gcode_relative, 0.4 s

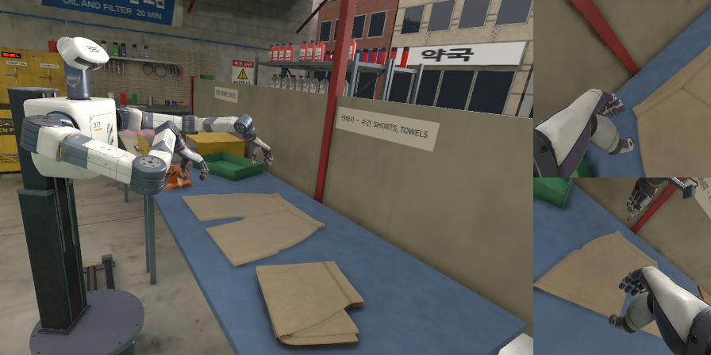R 439 108 164, 0 0 -100, 91 42 0, 54, tips 15 12 124, 21 81 125, 4 81 125, -12 82 122, -27 84 110. L 720 337 182, 0 0 -100, -91 -42 0, 54, tips 15 -13 124, 21 -81 125, 4 -82 125, -12 -82 122, -27 -84 110. Base. Camera 751 -1119 580, 0 95 -30, 100 3 8

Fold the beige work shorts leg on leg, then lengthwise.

T1 G91 G1 X-19.3 Y58.4 Z-29.9 A-0.1 B-0.1 C3.9 S53.9
T2 G91 G1 X21.4 Y11.7 Z-33.6 A-0.1 B0.2 C2.7 S54.0
